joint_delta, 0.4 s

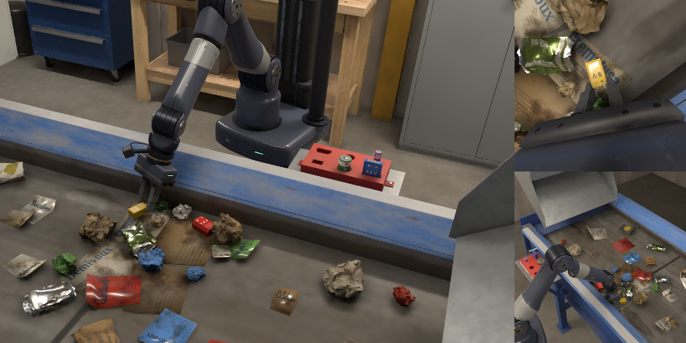R joints -6 47 84 -13 30 -152, 618 33 31, 35 -8 -93, -20 -98 1, 25. Torso joints 505. Camera 1481 904 914, -71 -45 -54, -56 83 5

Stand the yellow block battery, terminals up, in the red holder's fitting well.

R500443486522569474475
